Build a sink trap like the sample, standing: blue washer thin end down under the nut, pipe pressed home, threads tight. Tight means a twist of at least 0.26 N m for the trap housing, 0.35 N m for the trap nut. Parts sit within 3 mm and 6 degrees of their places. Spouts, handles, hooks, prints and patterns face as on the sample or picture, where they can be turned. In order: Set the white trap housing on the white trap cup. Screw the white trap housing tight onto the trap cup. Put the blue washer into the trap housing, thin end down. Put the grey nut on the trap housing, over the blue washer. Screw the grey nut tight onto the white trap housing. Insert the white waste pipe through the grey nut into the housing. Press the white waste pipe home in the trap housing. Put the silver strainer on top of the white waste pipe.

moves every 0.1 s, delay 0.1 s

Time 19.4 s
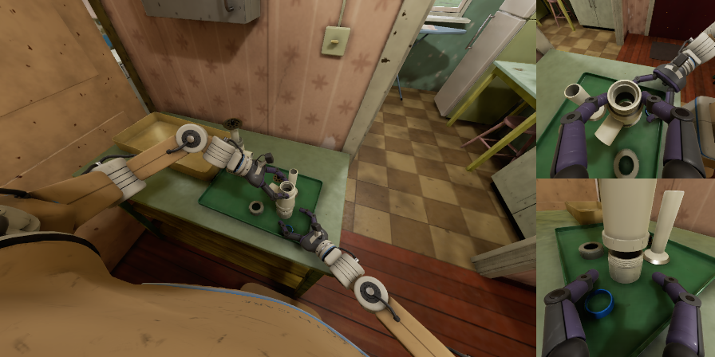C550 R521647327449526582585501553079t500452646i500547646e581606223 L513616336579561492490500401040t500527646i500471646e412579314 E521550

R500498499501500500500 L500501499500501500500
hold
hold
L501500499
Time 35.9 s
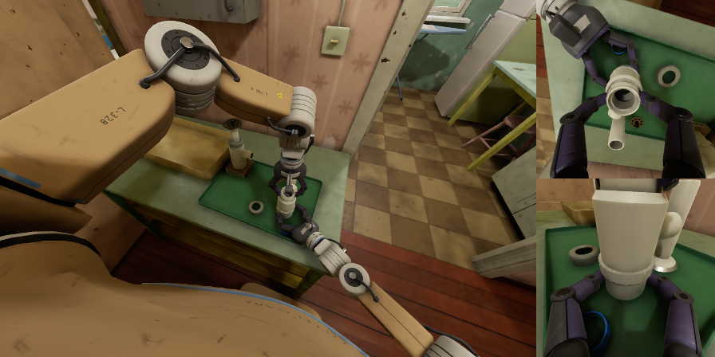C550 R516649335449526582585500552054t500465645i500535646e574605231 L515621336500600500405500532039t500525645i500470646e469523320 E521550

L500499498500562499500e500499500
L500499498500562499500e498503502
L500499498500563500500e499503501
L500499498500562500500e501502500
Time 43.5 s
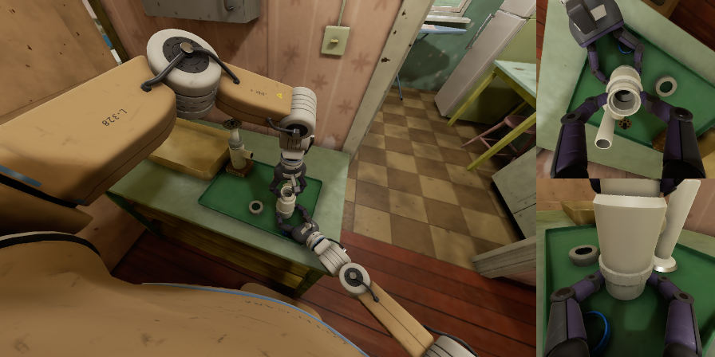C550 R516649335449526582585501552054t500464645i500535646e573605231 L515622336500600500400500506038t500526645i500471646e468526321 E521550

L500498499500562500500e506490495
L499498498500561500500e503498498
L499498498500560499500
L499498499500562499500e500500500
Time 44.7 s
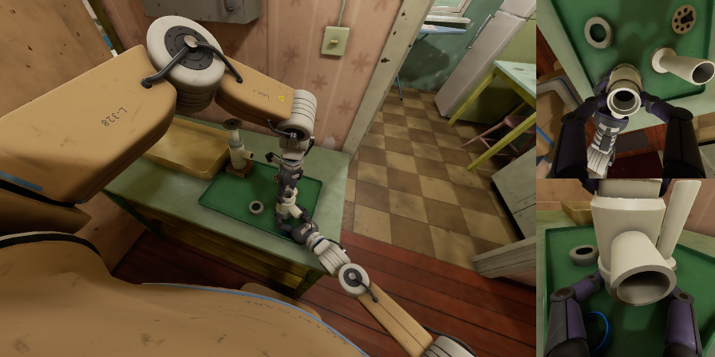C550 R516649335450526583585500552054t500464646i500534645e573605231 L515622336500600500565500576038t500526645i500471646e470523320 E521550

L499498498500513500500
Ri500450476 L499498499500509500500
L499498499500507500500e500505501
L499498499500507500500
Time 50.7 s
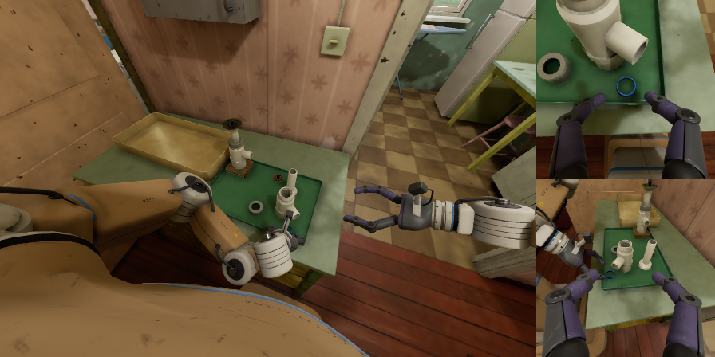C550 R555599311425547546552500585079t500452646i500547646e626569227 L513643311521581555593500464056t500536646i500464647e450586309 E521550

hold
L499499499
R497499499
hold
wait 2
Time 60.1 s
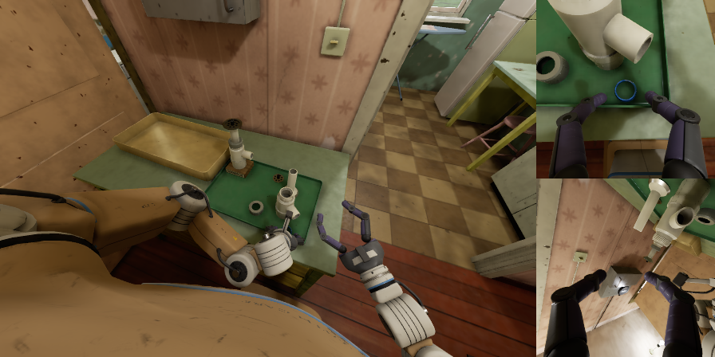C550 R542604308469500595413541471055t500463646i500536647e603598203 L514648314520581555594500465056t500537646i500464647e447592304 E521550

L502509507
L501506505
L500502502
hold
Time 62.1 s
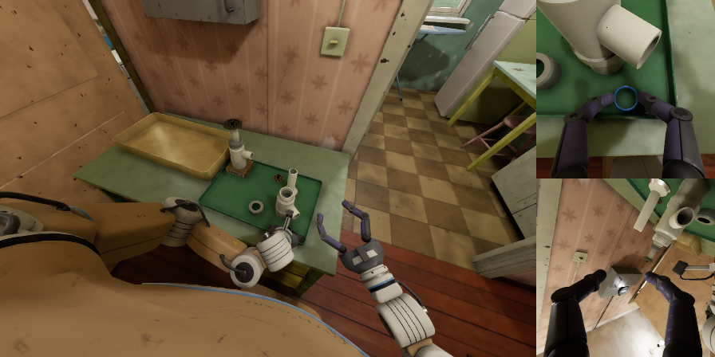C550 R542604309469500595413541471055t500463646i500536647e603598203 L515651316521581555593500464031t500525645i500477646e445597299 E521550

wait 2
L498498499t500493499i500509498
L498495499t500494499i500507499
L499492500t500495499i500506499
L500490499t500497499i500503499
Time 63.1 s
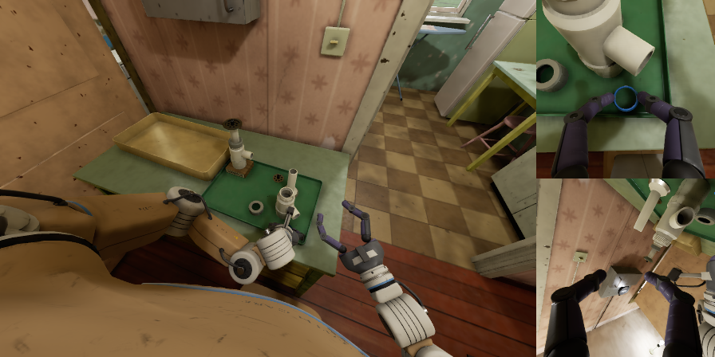C550 R542604308469500595413541471055t500463646i500536647e603598203 L515646316521581555593500464032t500525646i500476646e447592304 E521550

hold
hold
L495497501500503500500
L491494504499507500500
L487489505499512499500
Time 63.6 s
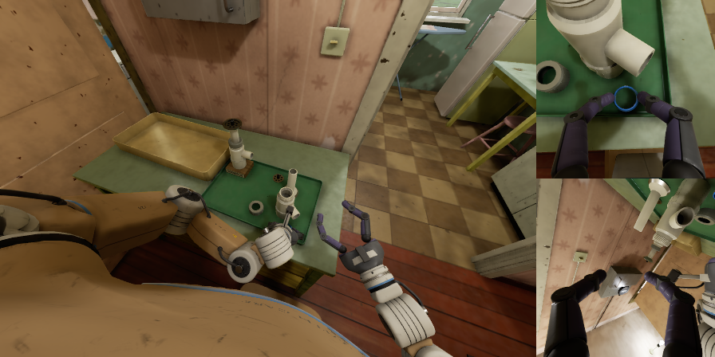C550 R542604308469500595413541471055t500463646i500536647e603598203 L514645317523581554592500460032t500525646i500476646e443593305 E521550

L485484505501516497500
L486479504503519495500
L489477502505519494500
L492478500506516493500e458526437
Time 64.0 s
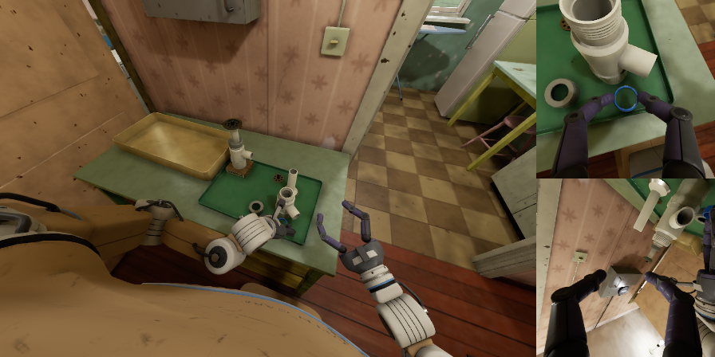C550 R542604308469500595413541471055t500463646i500536647e603598202 L510637318540578547579497439032t500525645i500476646e424600294 E521550

L494480500506513493500
L495482500506511493500
L494483500506511493500t500496500i500505499e494511435
L494483499506511493500e498505459
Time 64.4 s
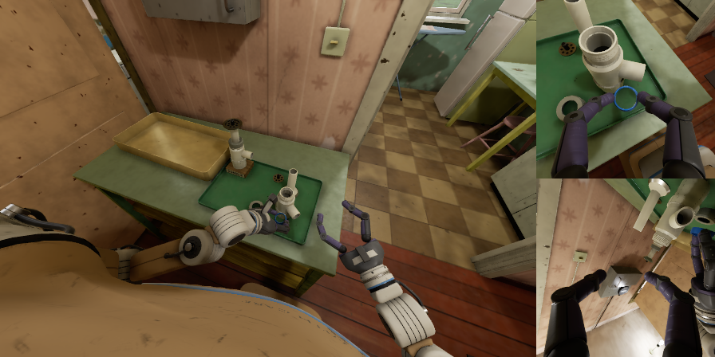C550 R542604309469500595413541471055t500463646i500536647e603598203 L508629319555570545567495426032t500525646i500476646e416607267 E521550

L495484498506512494500e493499490
L500479499508514493500e485494517
L505474501508516492500e483492531
L514471503508516492500e491492539
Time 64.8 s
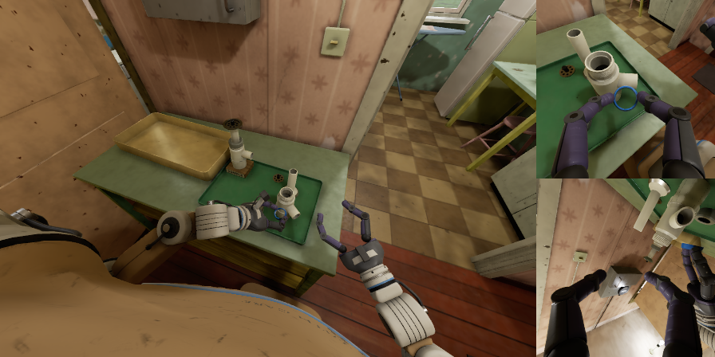C550 R542604309469500595413541471055t500463646i500536647e603598203 L508621319570559540552497415032t500525646i500476646e412606269 E521550

L523470505506514493500
L532472508505511495500
L538473511503509496500
L539476511501507498500
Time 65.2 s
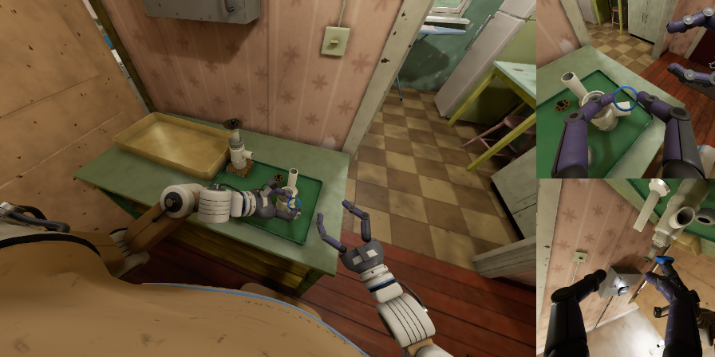C550 R542604309469500595413541471055t500463646i500536647e603598203 L521609322580551532537500407032t500525646i500476646e419603285 E521550

L538478510501505499500
L530483508501504499500
L520489505
L509493502
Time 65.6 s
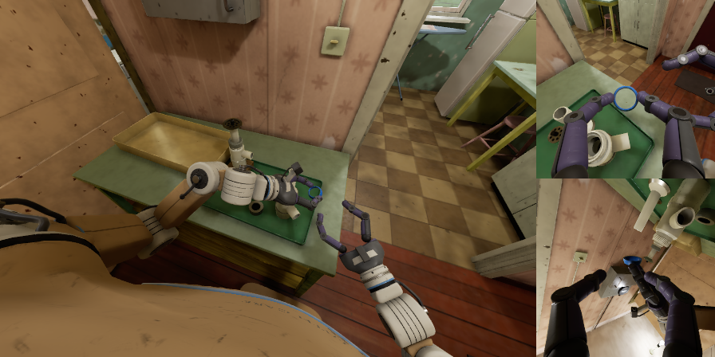C550 R542604308469500595413541471055t500463646i500536647e603598202 L533603325582550528532500405032t500525646i500476646e431600295 E521550

hold
hold
R499499500
R498499504
R496499509
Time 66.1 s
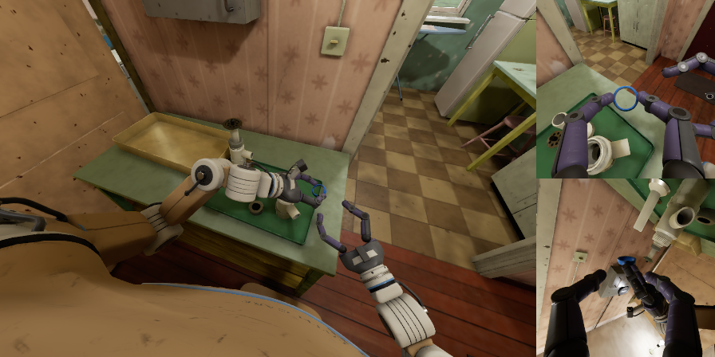C550 R542604309469500595413541471055t500463646i500536647e603598203 L534602326582550528532500405032t500525646i500476646e432600296 E521550

R493499517500500499500
R491500524500500498500
R489500528500500497500
R489500527
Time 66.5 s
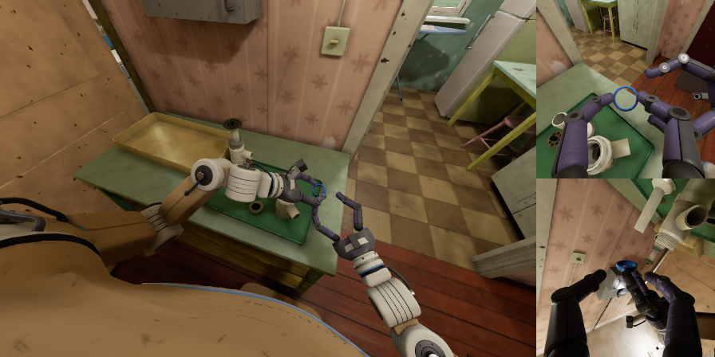C550 R539605318469501595414543472055t500463646i500536647e599601211 L534602326582550528532500405032t500525646i500476646e432600295 E521550

R492500520500500498500
R495500513
R497499506
hold
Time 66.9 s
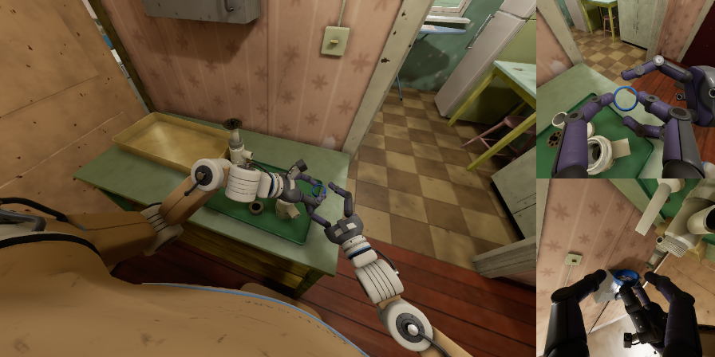C550 R537605325469501595415544472055t500463646i500536647e596602217 L534602326582550528532500405032t500525646i500476646e432600295 E521550

hold
Rt500505500i500495500
hold
R500499499t500505500i500495500
Rt500505500i500495500
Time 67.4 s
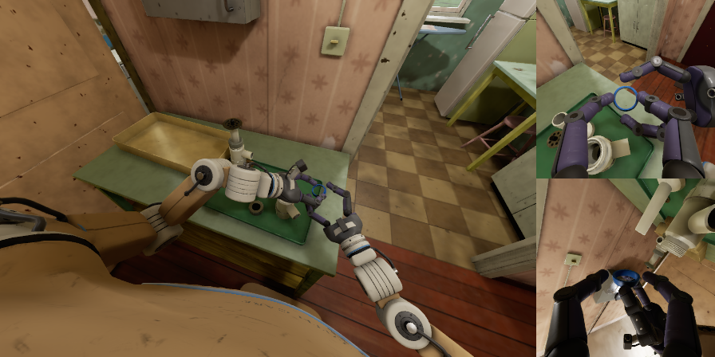C550 R537605325469501595415544471047t500468646i500532647e596602217 L534602326582550528532500405032t500525646i500476646e432600295 E521550

Rt500505500i500495500
Rt500505500i500495500
Rt500505500i500495500
Rt500505500i500499500
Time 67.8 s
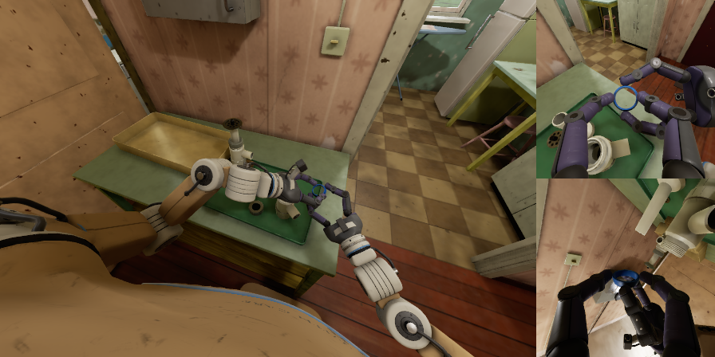C550 R537605325469501595415544471037t500474646i500528647e596602217 L534602326582550528532500405032t500525646i500476646e432600295 E521550

Rt500502499i500497499
Rt500505498i500491497
Ri500490497
Rt500505499
Ri500491498
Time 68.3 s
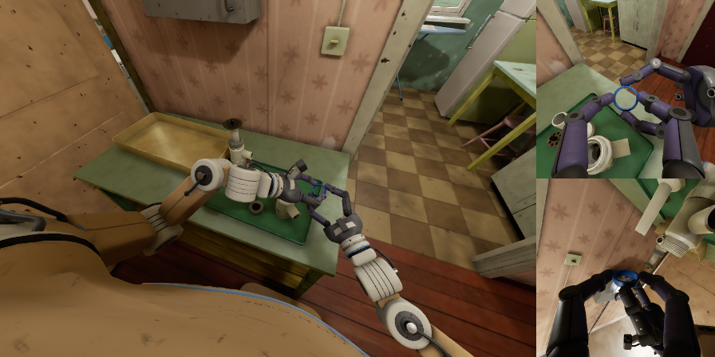C550 R537605325469501595415544471035t500474646i500526646e596602217 L534602326582550528532500405032t500525646i500476646e432600295 E521550

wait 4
R501499498
hold
hold
R500498499
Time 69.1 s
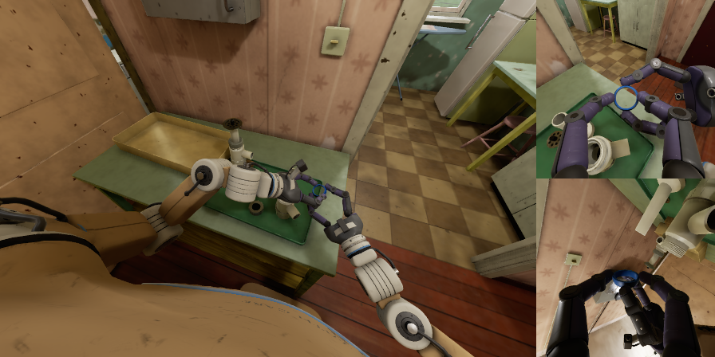C550 R537605325469501595415544471035t500474646i500527646e596602216 L534602326582549528532500405032t500525646i500476646e432600295 E521550

hold
Lt500497499i500503500
Lt500499500i500501500
Lt500501500i500499500
Lt500503500i500497500
Lt500505500i500495500
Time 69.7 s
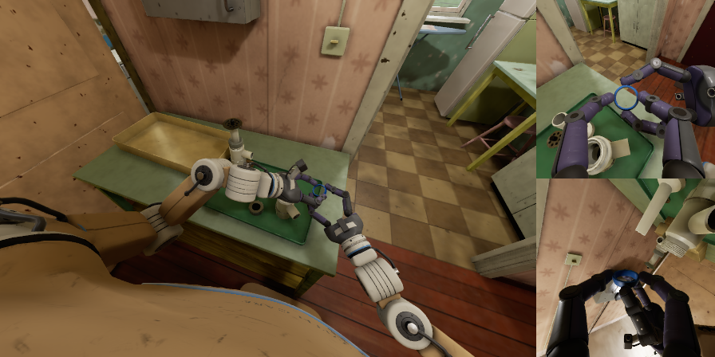C550 R537605325469501595415544471035t500474646i500527646e596602216 L534602326582549528532500405035t500527647i500475646e432600295 E521550

Lt500512499i500489500
Lt500509499
hold
Lt500501500
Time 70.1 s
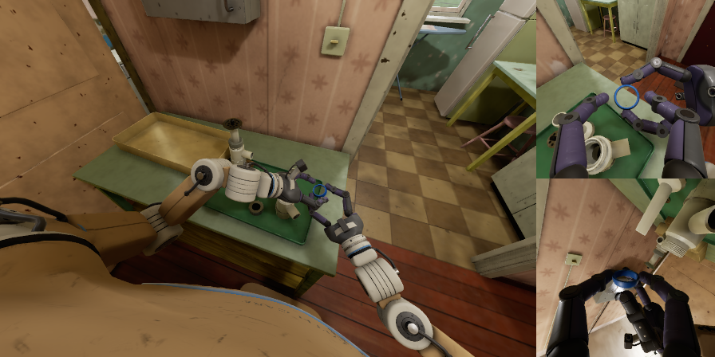C550 R537605325469501595415544471035t500474646i500526646e596602216 L534602326582550528532500405055t500537646i500465646e432600295 E521550

hold
L499498499
L492495497
L482491495t500506500i500493500
L468492495499499501500t500508500i500491500
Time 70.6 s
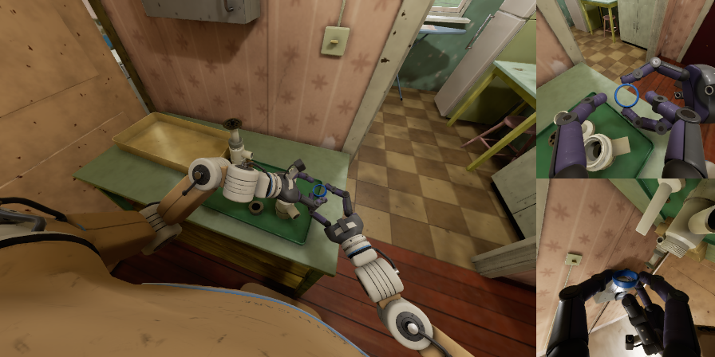C550 R537605325469501595415544471035t500474646i500526646e596602216 L531601325582549528532500405058t500538646i500464646e429599296 E521550

L457497496498497503500
L451509502497494504500t500504500i500495500
R499499499500501501500 L449519508497492505500
R497500498499500508500 L449525510497492505500
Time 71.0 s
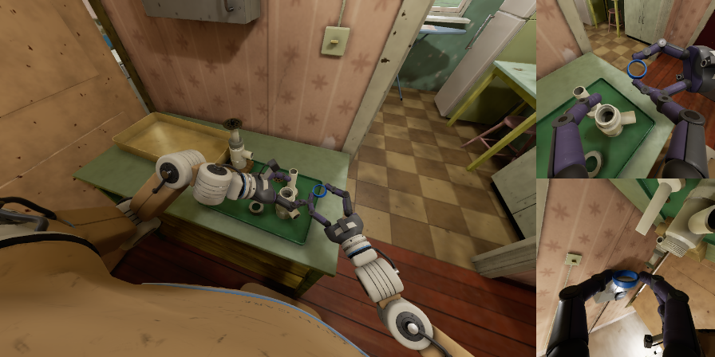C550 R537605325469501595415544472035t500474646i500526646e596602216 L512604326578554532539499408073t500545646i500456647e414596296 E521550

R494500496498499518500 L450529511497491506500
R489501493496497533500 L453531510497491506500
R484502490493495545500 L455534509497490506500
R482503489492493552500 L458539506497490505500
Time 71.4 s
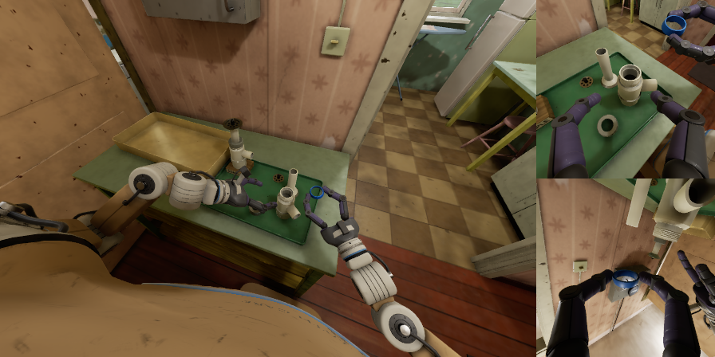C550 R533606323467493594406504467035t500474646i500526646e591604213 L492617331569562539550498414073t500545646i500455647e398595283 E521550

R482502489491492553500 L465543503498490505500
R483502491489490553500 L475546502498491505500
R485502494487488552500 L484546502498492505500
R487503498485486552500 L495537504499494503500
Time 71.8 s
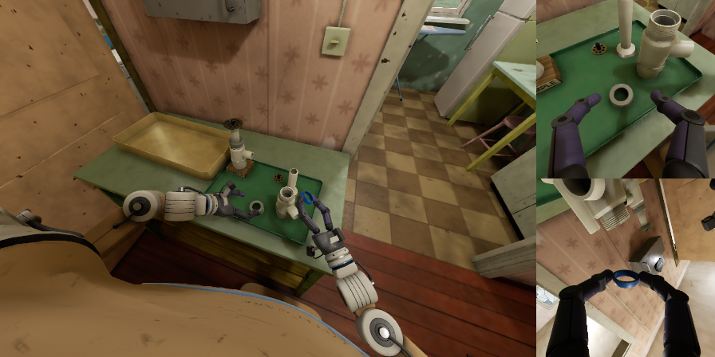C550 R526607320464480591435435461035t500474646i500526646e581608209 L481636333559567544561499420073t500545646i500455647e396598267 E521550

R488502501483485551500 L502525505500497502500
R489502504480485549500 L504512504
R490501506477485549500 L503503501
R491501509475486548500
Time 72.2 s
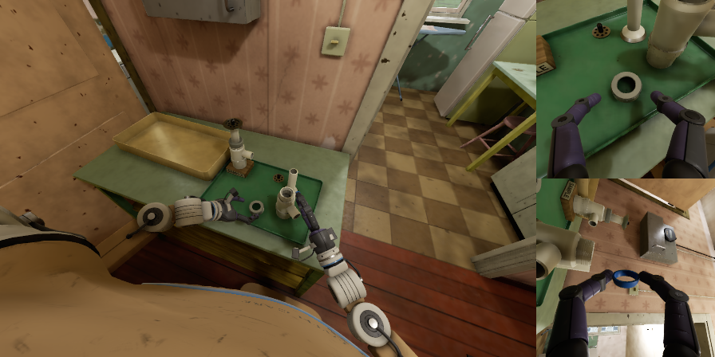C550 R521608321461478589503403477035t500474646i500526646e574609209 L481643335557568545563500422073t500545646i500455647e399601264 E521550

R493500511473486548500 L501498498
R494500514471488546500e490500509
R495500516469489546500
R496501517468490546500
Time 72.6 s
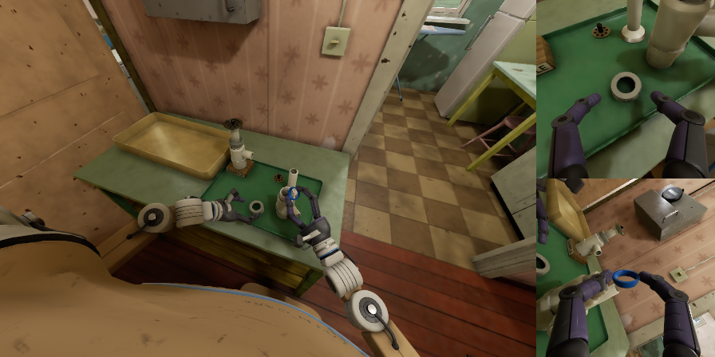C550 R518609327458486590564425519035t500474646i500526646e569610212 L481643335557568546563500422073t500545646i500455647e400601264 E521550

R496503517468491546500
R497507515471494541500
R497510512475496534500
R498511507484498522500
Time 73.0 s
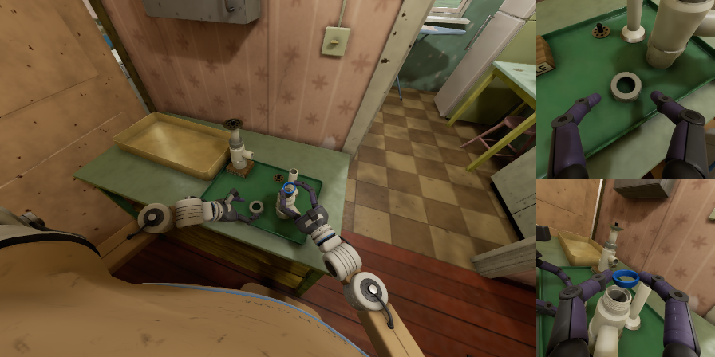C550 R516612334454497589588485545035t500474646i500526646e563609217 L481643335557568546563500422073t500545646i500455647e400601264 E521550

R499509503492499511500
R500505500497499504500
hold
hold
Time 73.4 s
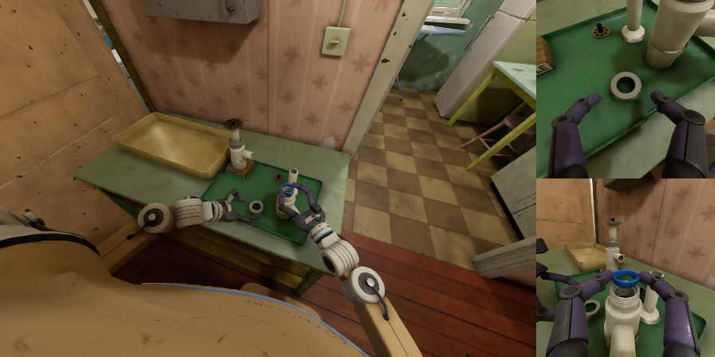C550 R516615335453499588588498547035t500474646i500526646e562609219 L481643335557568546563500422073t500545646i500455647e400601264 E521550

hold
Rt500506498i500492499
hold
L501498499
R502499499 L502498499
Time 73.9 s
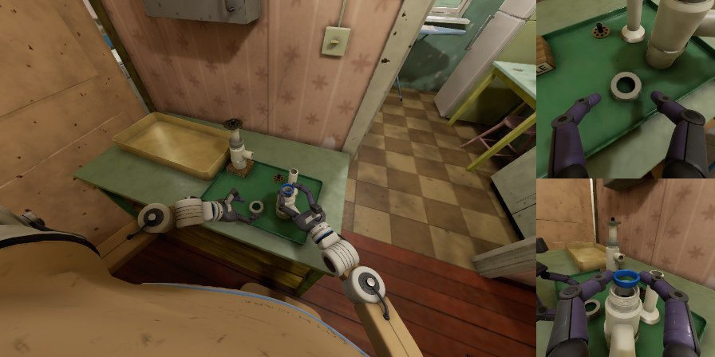C550 R516615335453499588588498547035t500475646i500527647e562609219 L481643335557568546563500422073t500545646i500455647e400601264 E521550

hold
hold
hold
R500500498
R500501498501500500500
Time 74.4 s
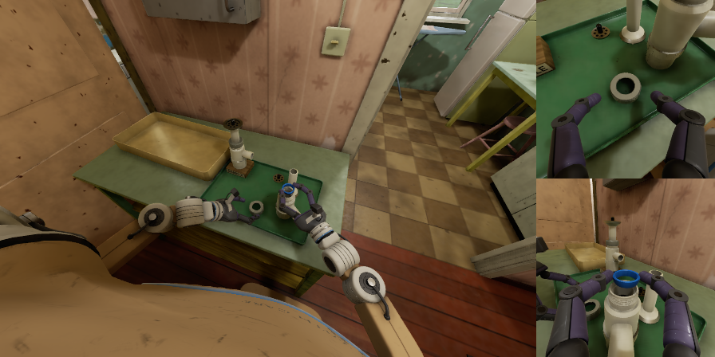C550 R516616335453499588588498547035t500475646i500527647e562609219 L482643335557568546563500422073t500545646i500455647e400601264 E521550

R500504498501500501500
R500506498
R500505498
R500503498
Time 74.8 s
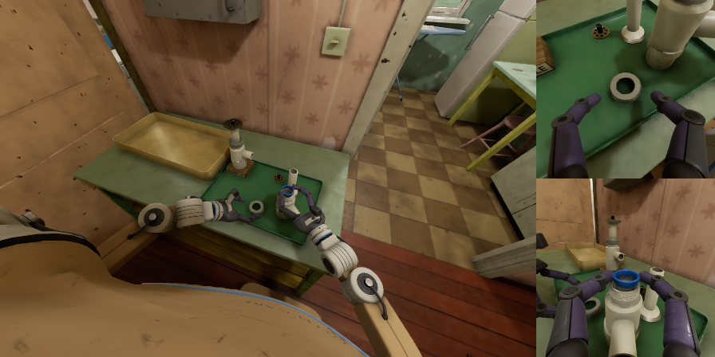C550 R516618335453498588588498547035t500475646i500527647e562609219 L482643335557568546563500422073t500545646i500455647e400601264 E521550

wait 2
R501499499
hold
Rt500504499i500493498
Rt500501500i500498500
R500499499501500500500t500499500i500501500
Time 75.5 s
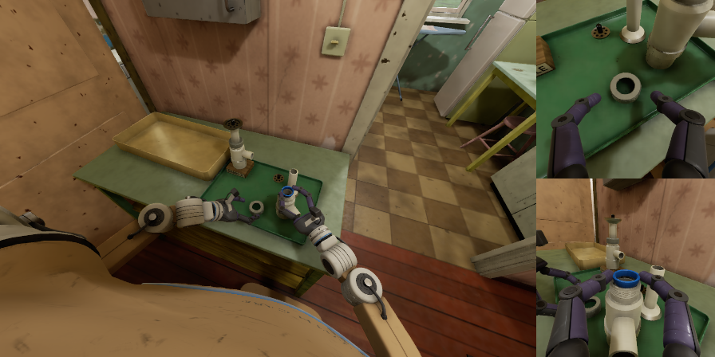C550 R516619335453498588588498547036t500474646i500527647e562609219 L482643335557568546563500422073t500545646i500455647e400601264 E521550

Rt500497500i500503500
Rt500495500i500505500
Rt500489500i500509500
R501498498t500492500i500507500
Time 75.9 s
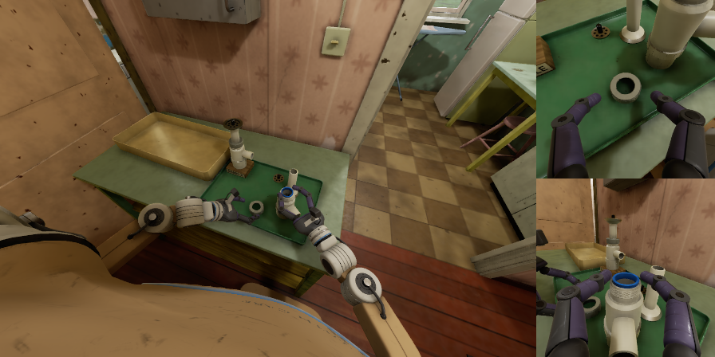C550 R515619335453497588588498547046t500469646i500532647e562609219 L482643335557568546563500422073t500545646i500455647e400601264 E521550

hold
hold
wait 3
L503502501
L506506503500499500500
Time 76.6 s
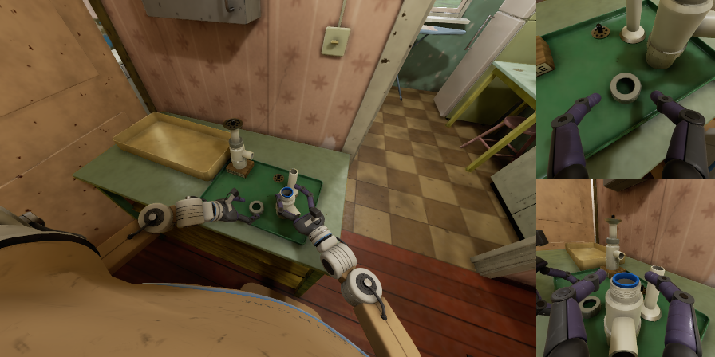C550 R516619335453497588588498547056t500464646i500536647e562609219 L482643335557568546563500422073t500545646i500455647e400601264 E521550

L510510506
L512512509501499500500
L511512508
L507508505
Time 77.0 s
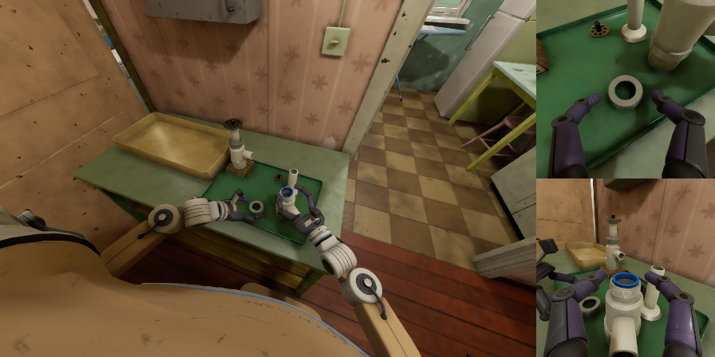C550 R516619335453497588588498547056t500464646i500536647e562609219 L486648338557568546563500423073t500545646i500455647e406604265 E521550

L504503502
hold
hold
Lt500495500i500505500
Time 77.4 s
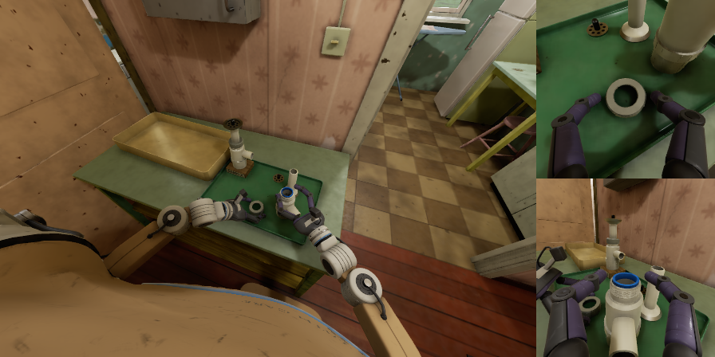C550 R516619335453497588588498547056t500464646i500536647e562609219 L487650339557568547564500423073t500545646i500455647e407604265 E521550

hold
Lt500495500i500505500
Lt500495500i500505500
Lt500495500i500505500
Lt500495500i500505500
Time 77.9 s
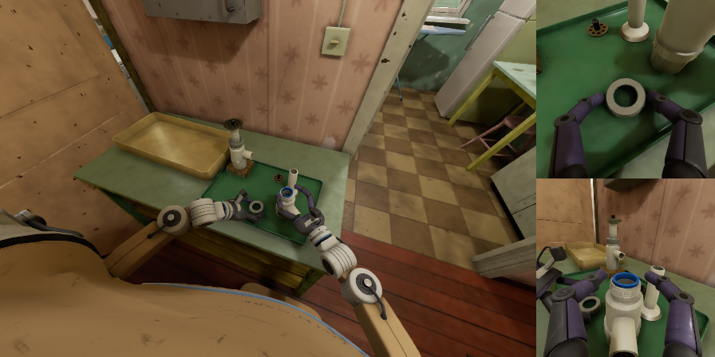C550 R516619335453497588588498547056t500464646i500536647e562609219 L487650339557568547564500423061t500539646i500461647e407604265 E521550

Lt500495500i500505500
Lt500495500i500505500
Lt500497499
Lt500492498i500513497
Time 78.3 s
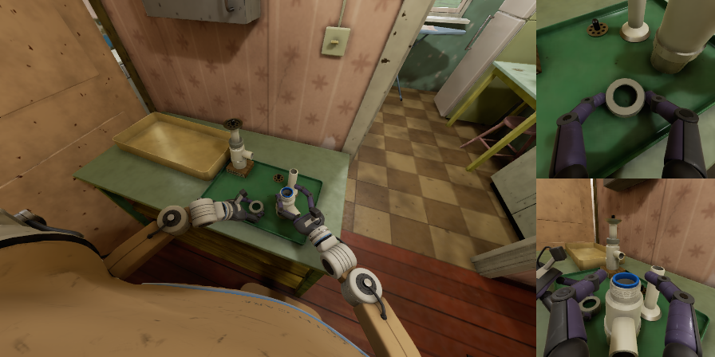C550 R516619335453497588588498547056t500464646i500536647e562609219 L487650339557568547564500423054t500535646i500464647e407604265 E521550

Lt500486497i500522495
Lt500484497i500524494
Lt500483496i500524494
Li500524494
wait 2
R504498493499498499500 L500491499500503501500
R507499487498496498500t500494500i500505499 L500482500500506501500
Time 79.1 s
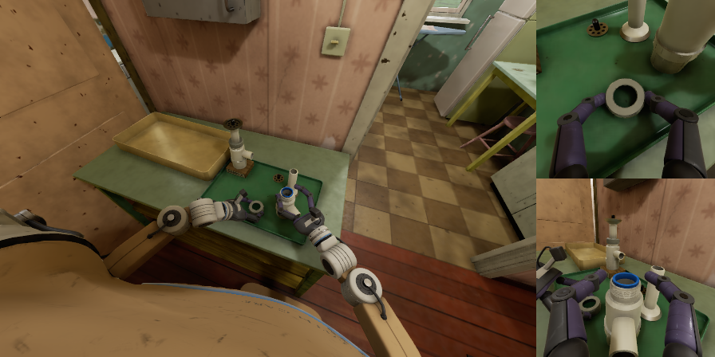C550 R516619334453497588588498547056t500464646i500536647e563609218 L487650339557568546563500423051t500533646i500466646e407604266 E521550

R510511485497492497500t500488500i500511499 L501468502499511502500
R511524486495489495500 L501457504499515502500
R514537489492486494500i500507500 L500450506499518502500
R515542491490486493500t500498500 L502448506498520502500
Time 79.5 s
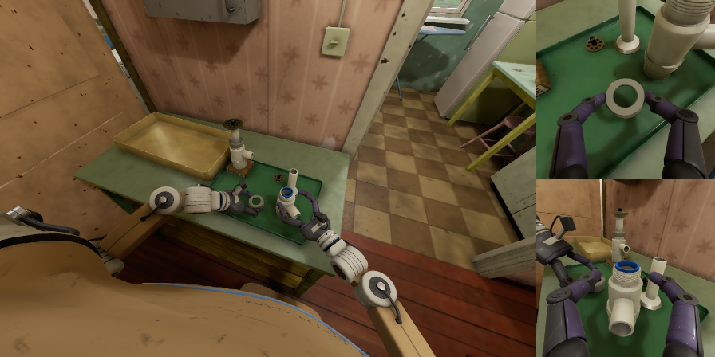C550 R519625329443505582582496558075t500453646i500545646e573608219 L488637340562570537550501413051t500533646i500466646e403599282 E521550

R516543494489487493500 L506450505498521502500e498464565
R513539497489490494500 L513456502498521502500e502461558
R505528501492493495500 L522463497499521501500e509463550
R498516505494495497500 L532468494499521500500e518467544
